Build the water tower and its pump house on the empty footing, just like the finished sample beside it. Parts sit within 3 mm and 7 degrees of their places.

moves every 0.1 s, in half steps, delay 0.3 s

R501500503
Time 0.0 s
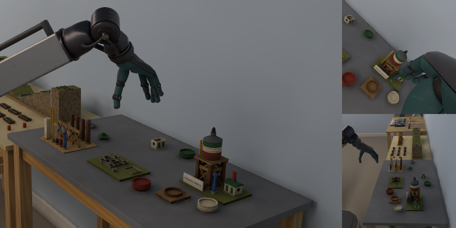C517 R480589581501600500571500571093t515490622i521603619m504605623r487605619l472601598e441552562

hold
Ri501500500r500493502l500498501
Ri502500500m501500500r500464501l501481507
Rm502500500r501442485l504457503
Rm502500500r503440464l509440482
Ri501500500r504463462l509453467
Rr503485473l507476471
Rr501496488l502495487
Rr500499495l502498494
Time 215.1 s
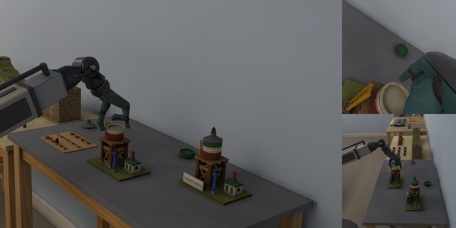C517 R461634664499600499591501541046t515503622i515591622m506536587r491531578l482532570e421593634

R550460521504504502500
R579468534505506503500
R594484540508508502500
R600500541508508502500
R600510541508508502500
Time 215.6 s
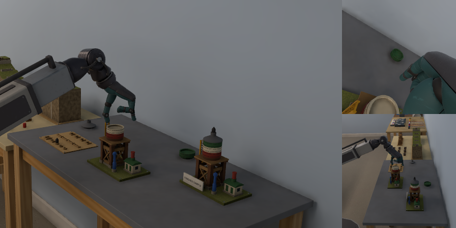C517 R470626668498600501592502539048t515501622i515593621m506536587r491531578l482532570e429585638

R600518543509506500500
R598526542509506500500
R597534539509508500500
R592542539509508500500
R587552536509506500500
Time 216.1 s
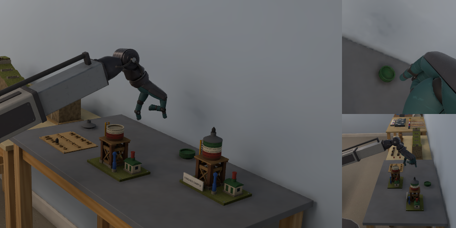C517 R493628678496600507594501534048t515501622i515593621m506536587r491531578l482532570e449586646

R582562533507506499500
R570576530506506501500
R555586524506506501500
R537584515
R519568507
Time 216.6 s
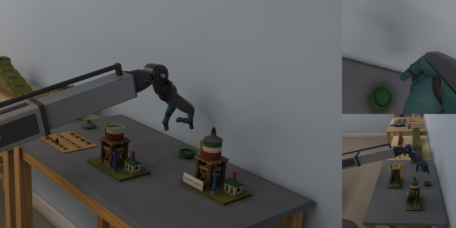C517 R518643689495599514596501528048t515501622i515593621m506536587r491531578l482532570e475600656

R506544501
R501520498
hold
hold
hold
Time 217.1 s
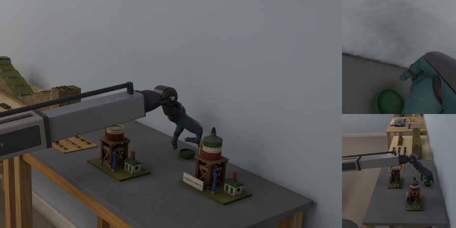C517 R523658691495599516596500526048t515501622i515593621m506536587r491531578l482532570e480612658

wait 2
R500498500
hold
R500500500
hold
R500502500t500502500i500498500
R498508499t500505500i500495501
R498514499t500509500i499492501
R500518500t500511500i499492501
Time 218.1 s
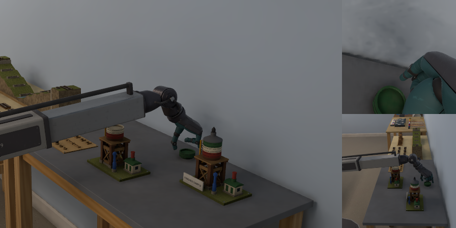C517 R523658691495599516597500526048t515501622i515593621m506536587r491531578l482532570e479613657

R500518500t500509500i500494501
R501514498t500503500i500496500
R501510498t501497500i501492500m500499499r500500499l501500500
Rt501503500i501487500m500498496r501499496l501500497
Rt501510499i501484500l502499496
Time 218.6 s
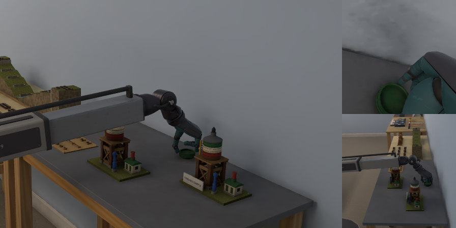C517 R523662691495599516597500526032t515513622i515584623m506536587r491531578l482532570e479616657

Rt500513498i501488499m500498496r500499496
Rt500518497i501484498m500498496r500499496l502500496
Rm500498496r500499496l501499496
Rt500514498m500499496r500499496l501499496
Rt500510498i501488499m501499496r500499496l501499496
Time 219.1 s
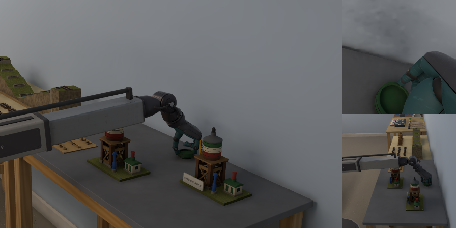C517 R523663691495599516597500526030t515511622i515578623m506534582r492530574l483531566e479617657

Rt500507499i501491500m501499496r500499496
Rt500504499i500493500m500499496r500499496l500501498
Rt500503499i500493500m500501498r500500497l500501500
R502498501t500505499i501491500m500501500r500501498l500501502
R502486501t500510498i501488499m500501499r500501498l500500501
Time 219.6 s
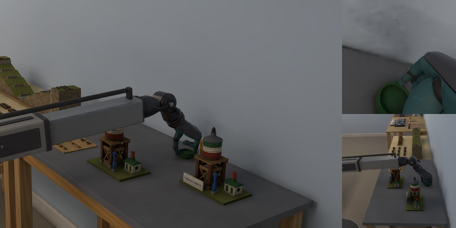C517 R523663691495599516597500526029t515512622i515579623m507532576r492529569l484530559e479617657

R500468500t500514498i501484499m500500498r500500497
R493440496t500515497i501483498m500500497r500500496l501500499
R486416493t500511498i502485499m500500497
R467408485501498498500t500509499i502487499l501500499
R447414477500496500500t499506499i501490500r499500497
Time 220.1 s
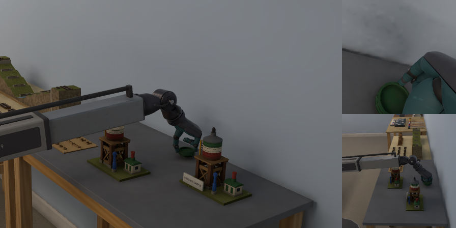C517 R523660691495599516597500526029t515512622i515579623m507533573r492529567l483531559e479614657

R429426468500494500500t499505499i500491500r499500498
R420438463500494500500t500503499i500493500m500500502r499500500l500500502
R414450462499492502500t501507499i501490500m500500504r500500501l500500504
R410456460499492502500t501512498i502485499m500500503l501500503
R409464459499492502500t501515497i502482498m500500499r500501498l501500501
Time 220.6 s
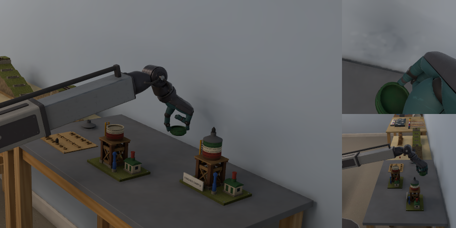C517 R510637685496599517596499529029t515512622i515580623m507533571r492529565l483531557e465593649

R405470457499494502500t500516497r500500497l501501499
R403476456501494503500t500514498m500500497
R403482456501492503500t500511498i501486499l501500499
R405490457499492502500t500507499i500490500r499500498
R409498459499492502500t500505499i500492500
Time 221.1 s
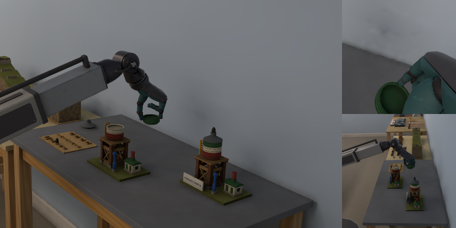C517 R485626674495599516594499535028t515512622i515579623m507533572r492529565l483531558e442586637

R428508469499494502500t500503500i500493500m500500502r499501500l501500502
R452516480499496502500t500509498i501488499m500500503r500501501l501500503
R479514489t501515497i502483498m500500502r500501500
Rt501516497m500500499r500500498l501500500
R502500501t501511498i502485499
